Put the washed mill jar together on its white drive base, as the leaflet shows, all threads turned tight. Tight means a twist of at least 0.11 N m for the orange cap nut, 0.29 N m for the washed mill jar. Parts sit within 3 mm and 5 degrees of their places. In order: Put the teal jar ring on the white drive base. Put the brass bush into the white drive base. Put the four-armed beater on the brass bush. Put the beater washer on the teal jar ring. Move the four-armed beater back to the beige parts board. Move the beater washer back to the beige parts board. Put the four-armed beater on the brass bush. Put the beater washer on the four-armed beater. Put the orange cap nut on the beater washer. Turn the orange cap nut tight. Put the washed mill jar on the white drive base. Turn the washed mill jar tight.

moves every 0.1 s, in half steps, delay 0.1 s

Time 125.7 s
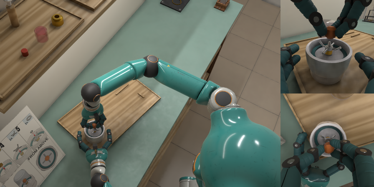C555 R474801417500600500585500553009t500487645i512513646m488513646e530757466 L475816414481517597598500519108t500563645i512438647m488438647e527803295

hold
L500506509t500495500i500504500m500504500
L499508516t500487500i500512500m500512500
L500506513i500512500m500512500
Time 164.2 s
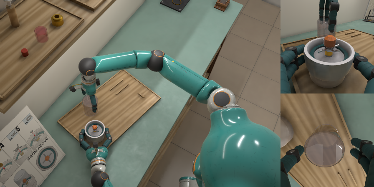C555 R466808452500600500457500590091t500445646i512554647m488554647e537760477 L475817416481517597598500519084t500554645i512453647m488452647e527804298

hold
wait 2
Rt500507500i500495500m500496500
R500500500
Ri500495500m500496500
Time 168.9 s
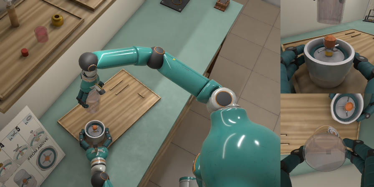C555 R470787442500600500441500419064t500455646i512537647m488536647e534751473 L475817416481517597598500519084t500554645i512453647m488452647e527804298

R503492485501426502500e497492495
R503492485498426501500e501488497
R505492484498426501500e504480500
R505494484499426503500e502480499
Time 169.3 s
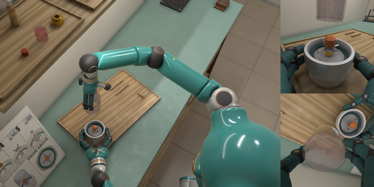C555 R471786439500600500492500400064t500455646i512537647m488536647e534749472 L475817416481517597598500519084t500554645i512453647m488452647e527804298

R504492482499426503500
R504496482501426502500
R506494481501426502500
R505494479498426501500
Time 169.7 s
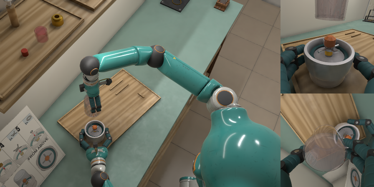C555 R472785435500600500545501411064t500455646i512537647m488536647e534747472 L475817416481517597598500519084t500554645i512453647m488452647e528804298

R507494478498426501500
R506494477499426503500
R506496477499426503500e497490495
R507496474501426502500e500478496
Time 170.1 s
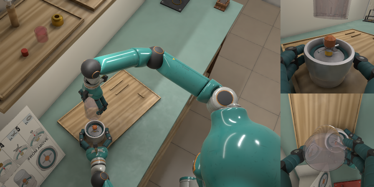C555 R473783430499600500585500448064t500455646i512537647m488536647e533748470 L475817416481517597598500519084t500554645i512453647m488452647e528804298

R510496470501426502500e498484492
R511500465498426501500e492496488
R510504461498428501500e491502487
R510514466498436501500
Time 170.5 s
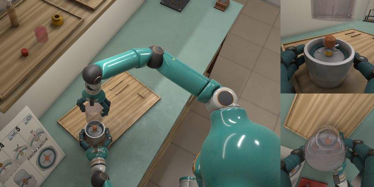C555 R475783423500600500600500500064t500455646i512537647m488536647e533745469 L475817416481517597598500519084t500554645i512453647m488452647e527804298

R509522473498450501500
R504518487500472500500
hold
hold
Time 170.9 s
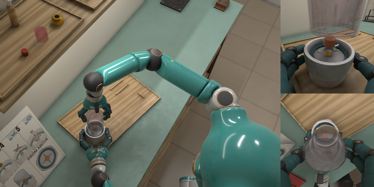C555 R477787419500600500595500530064t500455646i512537647m488536647e531747467 L475817416481517597598500519084t500554645i512453647m488452647e527804298

hold
R496510500
R491522500
R493530499
R497530499
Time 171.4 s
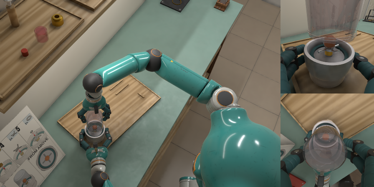C555 R476789419500600500595500530064t500455646i512537647m488536647e531748467 L475817416481517597598500519084t500554645i512453647m488452647e527804298

R500522500
R500512500
R500508500
R501508502
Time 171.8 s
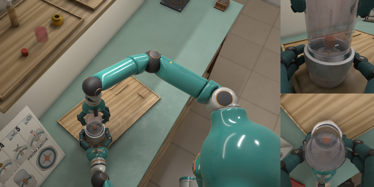C555 R475794419500600500595500530064t500455646i512537647m488536647e531751467 L475817416481517597598500519084t500554645i512453647m488452647e527804298

R501506502
R500506500
R500506500
R500506500
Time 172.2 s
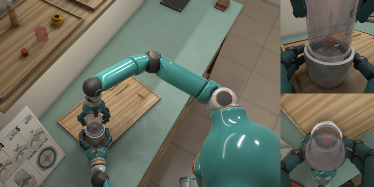C555 R475795419500600500595500530064t500455646i512537647m488536647e531751468 L475817416481517597598500519084t500554645i512453647m488452647e527804298

R500504500
hold
hold
R500502500500544500500t500517499i500487498m500487498
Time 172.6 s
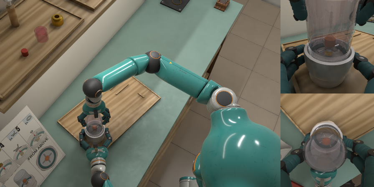C555 R476796419500600500595500530064t500455646i512537647m488536647e531752468 L475817416481517597598500519084t500554645i512453647m488452647e527804298

R499502498502588499500t500518498m500486498e499494498
R497502499501606497500i500486498
R497502499501608497500t500518498m500485497
R497504499501610497500e499496498 Lt500470498i500520498
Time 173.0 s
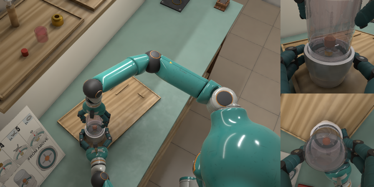C555 R475796418500600500598500480064t500455646i512537647m488536647e531751468 L475817416481517597598500519084t500554645i512453647m488452647e527804298

R497504499501610497500
R498502501501610497500
R498504501501608497500
R498504501501608497500e499496498
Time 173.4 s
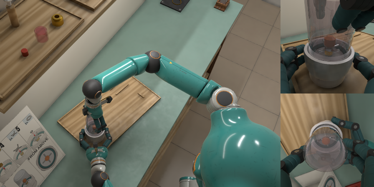C555 R475796418500600500553500415064t500455645i512537647m488536647e531751467 L475817416481517597598500519084t500554645i512453647m488452647e527804298

R498502501501608497500
R497502504501608497500
R499502503501608497500
R499502503501610497500e500496500
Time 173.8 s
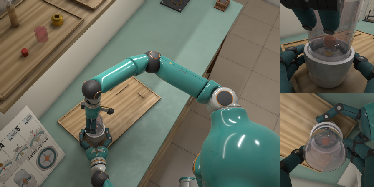C555 R475797418500600501477501403064t500455645i512537647m488536647e530750467 L475817416481517597598500519084t500554645i512453647m488452647e527804298

R499502503501610497500
R499500503501608497500
R500500504499608498500e502494504
R500500504499608498500
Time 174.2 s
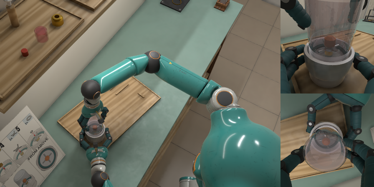C555 R474797418501600501414501449064t500455645i512537647m488536647e530750466 L475817416481517597598500519084t500554645i512453647m488452647e527804298

R499500503502608499500
R501500502501608497500
R501500502501610497500e500494500
R501500502501608497500
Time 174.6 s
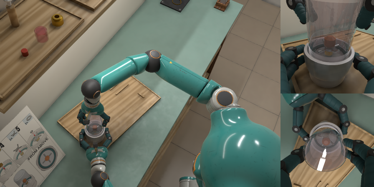C555 R474797419500600500403500526064t500455645i512537647m488536647e531750467 L475817416481517597598500519084t500554645i512453647m488452647e527804298

R501500502501608497500
R502500499501608497500e505494504
R502500499501606497500
R502500499501590497500
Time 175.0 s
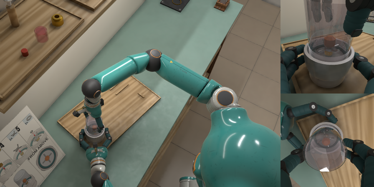C555 R475797419500600500451500587064t500455645i512537647m488536647e531748468 L475817416481517597598500519084t500554645i512453647m488452647e527804298

R500498500499570498500
R500498500499552498500
R500498500500538500500
R500498500500520500500
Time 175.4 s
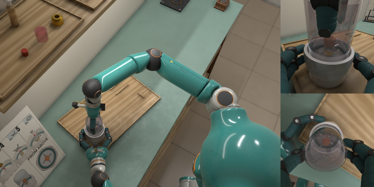C555 R475798419500600500504500600064t500455645i512537647m488536647e532748468 L475817416481517597598500519084t500554645i512452647m488452647e527804298

R498498501
hold
hold
R500500500500544500500e504490503
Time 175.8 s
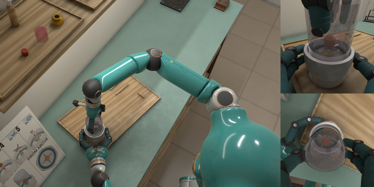C555 R475798419500600500513500599064t500455645i512537647m488536647e532748468 L475817416481517597598500519084t500554645i512452647m488452647e527804298

R500500500499580498500
R500498500499560498500
hold
R500498500500504500500
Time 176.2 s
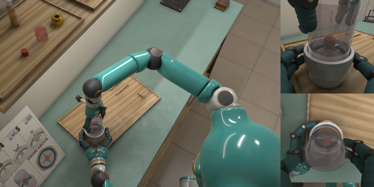C555 R475798419500600499548501588064t500455645i512537647m488536647e532747468 L475817416481517597598500519084t500553645i512452647m488452647e527804298

hold
hold
R498500501500498500500t500514499i500489498m500489498
R498500501500496500500t500505500i500496500m500496500
R498498501500494500500t500499500i500501500m500501500
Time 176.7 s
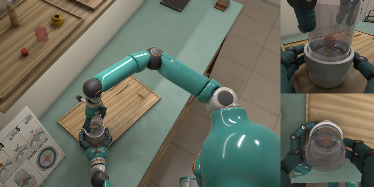C555 R475798419500600500548500588064t500455646i512537647m488536647e532747468 L475817416481517597598500519084t500553645i512452647m488452647e527804298

R498500501500484500500t500498500i500502500m500502500
R498500501500448500500t500497500i500503500m500503500
R498500501499410503500t500496500i500504500m500504500
R498500501499392503500t500494500i500509500m500510500
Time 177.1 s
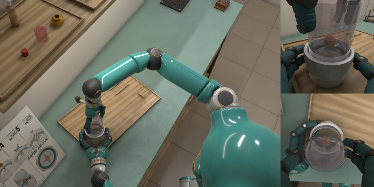C555 R475797419500600500532500595070t500452646i512539647m488539647e532747468 L475817416481517597598500519084t500554645i512452647m488452647e527804298

R498502501499388503500t500497500e500502500
R499502498499386503500t500502500
R499500498499386503500m500502500
R499500498498386501500
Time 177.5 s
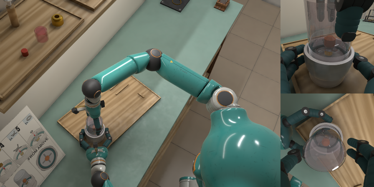C555 R475798419500600500453500588082t500448646i512547647m488548647e531748468 L475817416481517597598500519084t500554645i512452647m488452647e527804298

R497502499498388501500e498500496
R497500499499388503500
R499498498499388503500
R501502497499386503500
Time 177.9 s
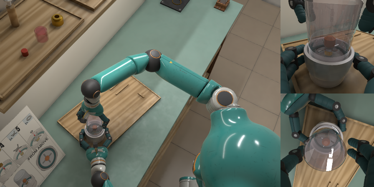C555 R474797419500600500403500525080t500451646i512548647m488548647e531749467 L475817416481517597598500519084t500554645i512452647m488452647e527804298

R499502498499386503500e499500498
R501500497499388503500
R501498497499396503500
R502502499500432500500
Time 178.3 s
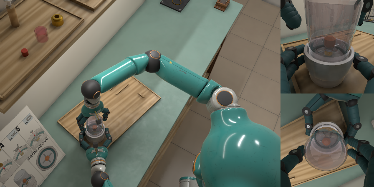C555 R474797419500600500416500445080t500451646i512548647m488548647e531750467 L475817416481517597598500519084t500554645i512452647m488452647e527804298

R500500500500474500500
hold
hold
Rt500504500i500496500m500497500
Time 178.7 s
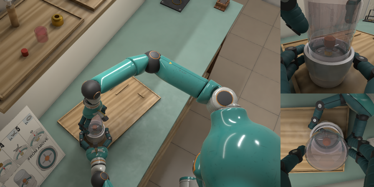C555 R475797418500600501437501423080t500451646i512548647m488548647e531750467 L475817416481517597598500519084t500554645i512452647m488452647e527804298

Rt500505500i500495500m500496500
hold
Rt500503500i500495500m500496500
Ri500495500m500495500
Rt500497500i500495500
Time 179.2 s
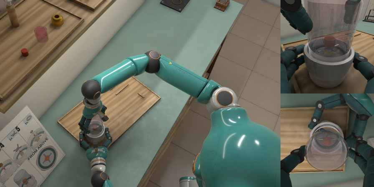C555 R475798419500600501436501423071t500455646i512543647m488544647e531750467 L475817416481517597598500519084t500554645i512452647m488452647e527804298

Ri500499500m500495500
Rm500495500
Ri500501500m500495500
Rt500505500i500497500m500498500
Rt500512499i500492499m500493499
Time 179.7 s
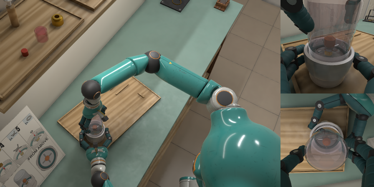C555 R474797418500600501436501423070t500452646i512541647m488539647e530750467 L475817416481517597598500519084t500554645i512452647m488452647e527804298

Rt500518498i500487498m500488498
R500500500500508500500t500516498i500487498m500487498
R500500500500542500500t500518498i500484498m500485498
R500500500502574499500
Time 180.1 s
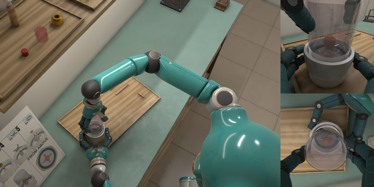C555 R474798418500600501427501431065t500457645i512539646m488538647e531751467 L475817416481517597598500519084t500554645i512452647m488452647e527804298

R500500500502558499500i500485498e499494498
R500500500500522500500
hold
hold
